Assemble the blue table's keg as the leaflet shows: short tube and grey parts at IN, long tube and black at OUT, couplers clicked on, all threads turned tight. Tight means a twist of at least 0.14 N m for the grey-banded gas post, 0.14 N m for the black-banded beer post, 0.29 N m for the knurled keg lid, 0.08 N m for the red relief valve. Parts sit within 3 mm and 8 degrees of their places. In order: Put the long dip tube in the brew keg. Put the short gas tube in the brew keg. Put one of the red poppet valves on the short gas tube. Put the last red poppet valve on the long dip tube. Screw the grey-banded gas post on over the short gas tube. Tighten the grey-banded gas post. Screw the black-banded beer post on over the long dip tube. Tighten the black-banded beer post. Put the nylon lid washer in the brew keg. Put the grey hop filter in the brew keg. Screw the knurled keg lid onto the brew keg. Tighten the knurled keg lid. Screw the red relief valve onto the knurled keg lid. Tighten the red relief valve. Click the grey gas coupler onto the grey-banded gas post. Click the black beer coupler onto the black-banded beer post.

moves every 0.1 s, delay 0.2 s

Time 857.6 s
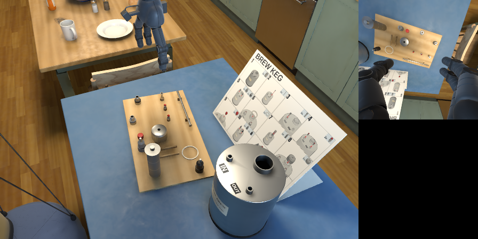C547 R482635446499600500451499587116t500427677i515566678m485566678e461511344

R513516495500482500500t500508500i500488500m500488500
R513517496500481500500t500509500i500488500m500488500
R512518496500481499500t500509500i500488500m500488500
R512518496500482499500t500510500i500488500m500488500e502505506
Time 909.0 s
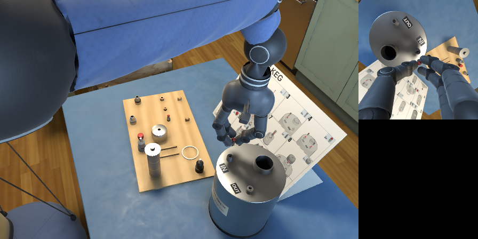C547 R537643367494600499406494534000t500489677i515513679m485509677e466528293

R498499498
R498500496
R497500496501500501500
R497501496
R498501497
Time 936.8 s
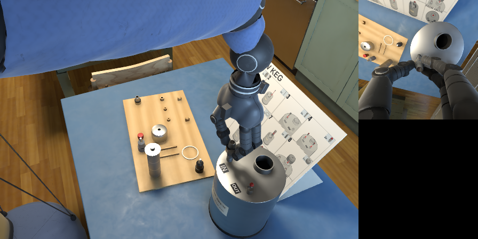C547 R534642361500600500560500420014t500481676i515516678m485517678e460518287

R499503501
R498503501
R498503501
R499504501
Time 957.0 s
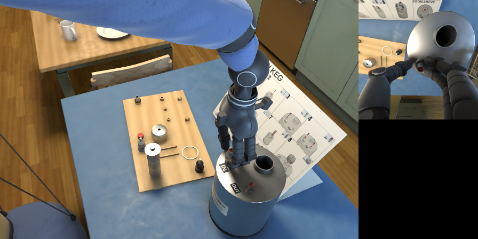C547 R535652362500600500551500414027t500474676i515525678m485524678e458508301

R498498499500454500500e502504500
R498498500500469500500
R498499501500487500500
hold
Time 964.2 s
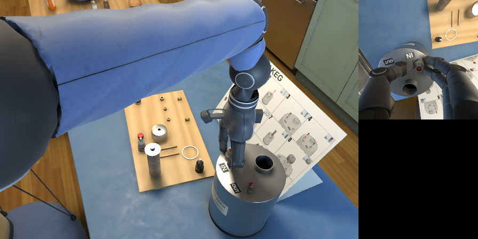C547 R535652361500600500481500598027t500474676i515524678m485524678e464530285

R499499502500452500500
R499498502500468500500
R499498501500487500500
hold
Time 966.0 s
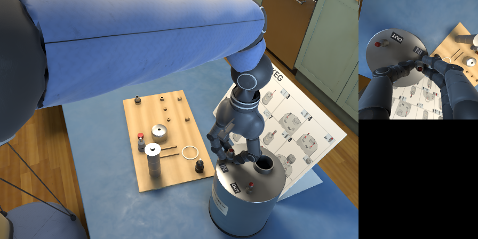C547 R536652360500600500425500566014t500482676i515518677m485519678e463526287

R498502500500527499500t500531484i500477490
R498502501500531500500m500474488
R498502501500533500500
R498503501499533500500t500530484
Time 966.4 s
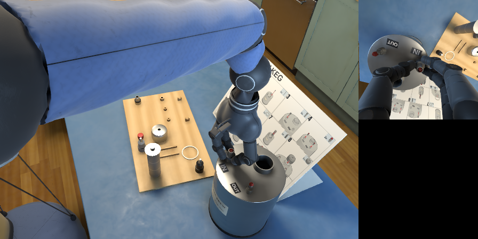C547 R535653360500600500444500583011t500483675i515515677m485518678e463529285

R498503501499527500500
R499503501500520500500
R499502501500515500500
R499502501499514500500
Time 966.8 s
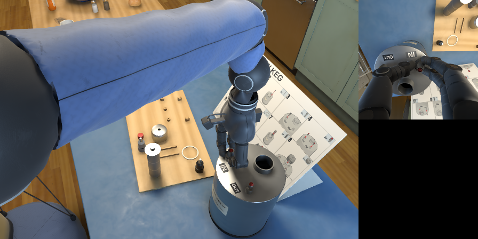C547 R535653360500600500486500599011t500483675i515515677m485518677e465534282

R499503501499514500500
R499503501500513500500
R499502501500513500500
R499502501499514500500
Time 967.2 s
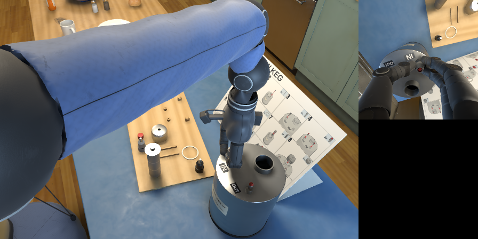C547 R535653360500600500508500600011t500483675i515515677m485518677e465536281

R499503501499514500500
R499503501500513500500
R499502501500513500500
R499502501500514501500
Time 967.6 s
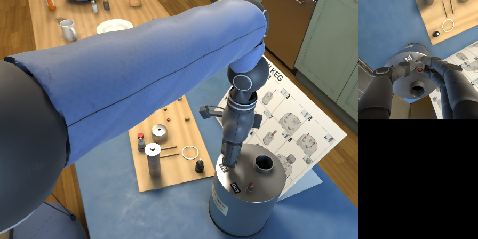C547 R534653360500600500527500596011t500483675i515515677m485518677e465538281

R499502501500514501500
R499503501499514500500
R499503501499514500500
R499502501500513500500
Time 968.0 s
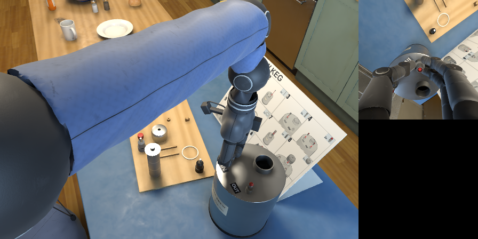C547 R534653361500600501545500589011t500483675i515515677m485518677e466540280

R499502501500513500500
R499503501499514500500
R499502501499514500500
R499502501500514500500
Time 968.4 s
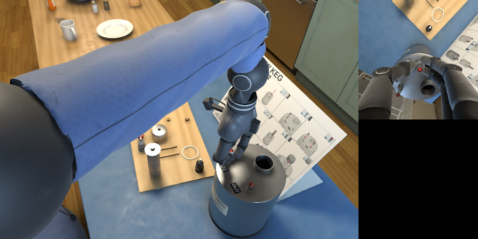C547 R534653361500600500562500579011t500483675i515515677m485518677e466542279

R499503501500511500500
R499503501500508500500
R499502501500506500500i500480491m500473488
R499502501500505501500
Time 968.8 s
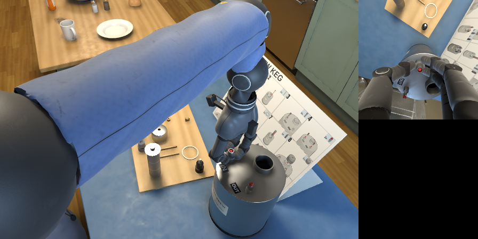C547 R534653361500600500576500565011t500483675i515515676m485518677e466544279

R499503501499505501500
R499499501500500500500
hold
hold
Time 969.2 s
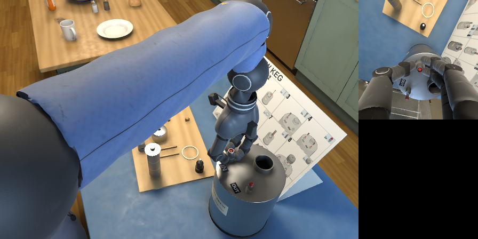C547 R534653361500600500580500560011t500483675i515515676m485518677e466544279

hold
R499499501
Rt500527486i500482492m500475489
Rt500513495i500492497m500488496
Rt500499500i500501500m500500501
Rt500498500i500502500m500502500
Rt500498500i500503500m500503500
Rt500497500i500504500m500503500
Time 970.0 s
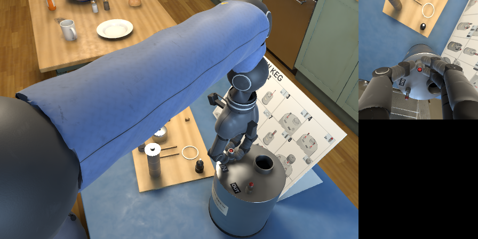C547 R534653361500600501578499562014t500481676i515516677m485519678e466544278

Rt500492500i500509501m500507500
Rt500491501i500511501
Rt500494501
Ri500504501
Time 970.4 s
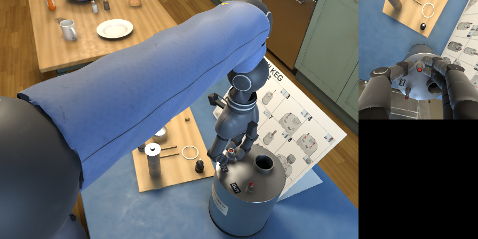C547 R534653361500600501579500562025t500475676i515522677m485524678e466544278

hold
R498492501e499493503
R498485501i500499500e497481506
R498477503e495473508
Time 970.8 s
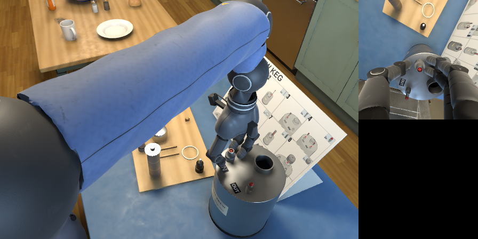C547 R534653361500600501579500562034t500471677i515528678m485527678e466544278

R497473504e494471509
R491476512500498500500e494469514
R483483522500495500500e496472518
R476491533500490500500e500483520
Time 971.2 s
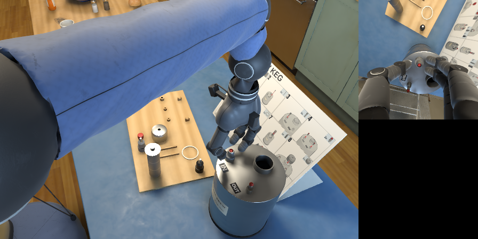C547 R534645362500600501579499562034t500471677i515528678m485528678e464533281

R471499540500485500500e504494521
R469505543500482500500e506499523
R469508542500481500500e507501524
R469510542500481500500e508502526
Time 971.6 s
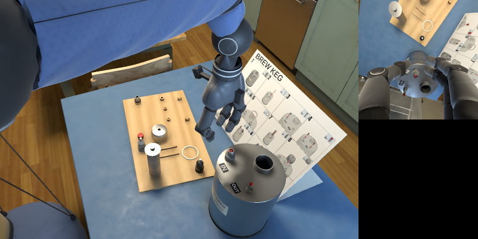C547 R525641374500600501569499572034t500471677i515528678m485528678e463524288

R470511542500481500500e508503527
R471513541500481500500e508505528
R470514542500481500500e510513527
R471514541500481500500e510515528
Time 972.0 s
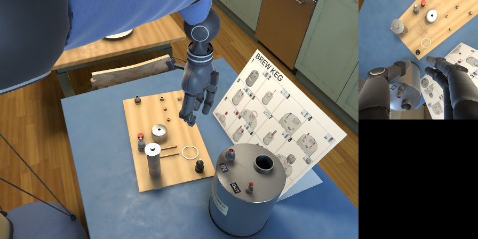C547 R512646392500600500546500589034t500471677i515528678m485528678e465523300

R471516540500481501500e508511530
R471516541501481500500e506508533
R470517540501481500500e505508534
R471517540500481500500e505509535
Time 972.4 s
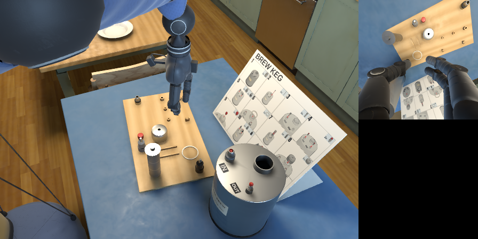C547 R500653410500600500519500598034t500471677i515528678m485528678e469526313

R472518539500481500500e504510537
R472519539501481500500e503510538
R471521539501481500500e502512538
R472521539500482500500e501513540
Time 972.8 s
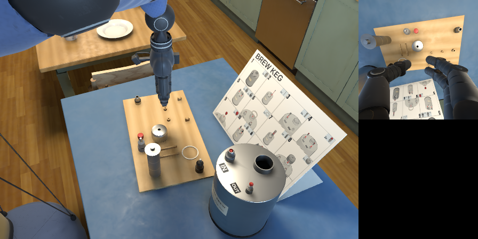C547 R488660427500600500490500600034t500471677i515528678m485528678e470529329

R472522538500482500500e499513541
R473522538500481500500
R473524537501481500500
R474526536501481500500
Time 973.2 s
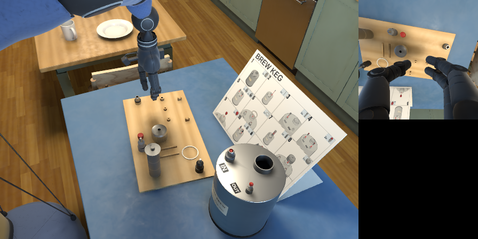C547 R475671445500600499460501591034t500471677i515528678m485528678e470534352

R475528534501481500500e494517541
R478529530500483500500
R482528524500485499500
R488522516501488499500
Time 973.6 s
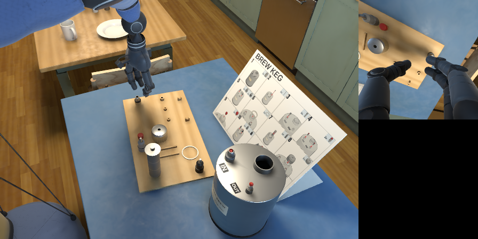C547 R466682459500600500438500578034t500471677i515528678m485528678e468540365

R494516507501493500500
R498508502501497500500
hold
hold
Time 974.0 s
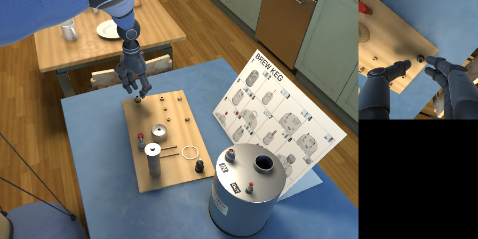C547 R461692466500600500425500566034t500471677i515528678m485528678e467546375

R499499500500500500500
hold
R499499501
hold
hold
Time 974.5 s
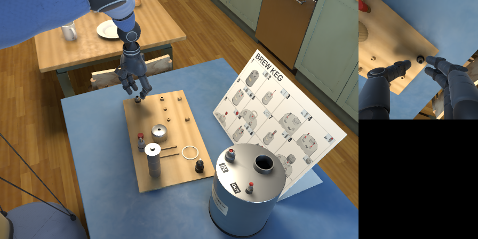C547 R461693466500600500424500566034t500471677i515528678m485528678e467546375

hold
hold
hold
R499500500
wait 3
R498504501
R497509502
